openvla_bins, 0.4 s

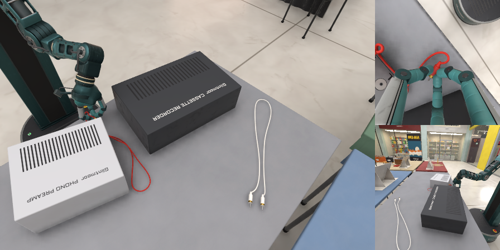R -356 -37 928, -6 61 79, 43 -70 57, 4, tips 0 -18 152, 6 4 149, -6 3 149. Base. Camera 1563, 6 -61 -79

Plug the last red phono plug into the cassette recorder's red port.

128 135 137 128 129 129 56 128 128 128 128 128 128 128 128 128 128 128 128
